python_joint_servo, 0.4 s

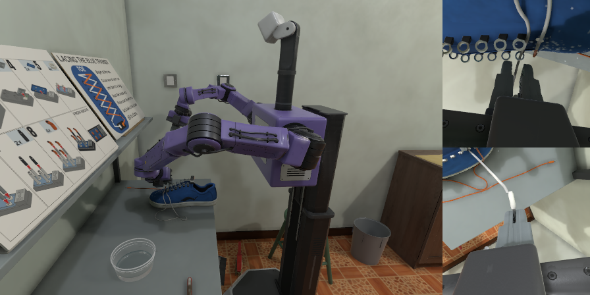R joints 129 61 65 121 -60 -88 7, 494 -210 260, 37 8 -93, 91 -25 34, 2. L joints 105 8 45 74 21 -56 104, 505 -88 101, -26 -73 -63, 96 -20 -17, 12. Torso joints 738. Base. Camera 379 862 567, -11 -94 -31, -99 10 2
right.servo_j([2.252, 1.062, 1.132, 2.109, -1.041, -1.530, 0.125])
right.gripper.move(0.002)
left.servo_j([1.831, 0.142, 0.786, 1.287, 0.374, -0.970, 1.816])
left.gripper.move(0.012)
torso.move(0.738)
base.move(0.000, 0.000, 0.000)

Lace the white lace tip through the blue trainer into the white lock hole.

right.servo_j([2.476, 1.027, 1.233, 2.095, -0.995, -1.686, 0.237])
right.gripper.move(0.000)
left.servo_j([2.046, 0.302, 0.776, 1.600, 0.342, -0.785, 1.773])
